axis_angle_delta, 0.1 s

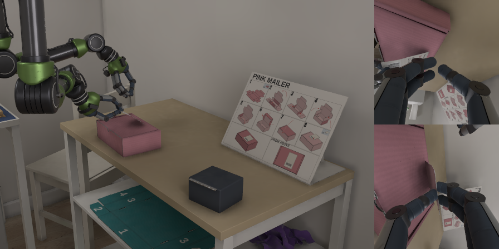R 409 -1 939, 93 -4 -37, 37 -1 93, 0, tips 0 -5 144, 12 6 147, -12 7 146. L 508 100 966, 11 -50 -86, 97 26 -2, 3, tips 0 11 145, 12 -9 146, -12 -9 147. Base. Camera -299 -1475 1481, 53 77 -35, 82 -57 0

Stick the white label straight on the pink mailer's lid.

right position: -0.7 0.1 -1.8; rotation: 0.06 1.00 0.00 3.0; gripper: 0.0; thumb: 0.0 1.3 -0.6; index: 0.0 -1.5 -0.7; middle: 0.0 -1.5 -0.7
left position: -0.2 -1.3 -0.5; gripper: 0.3; thumb: 0.0 0.0 0.0; index: 0.0 0.0 0.0; middle: 0.0 -0.1 0.0
base: 0.0 0.0 0.0
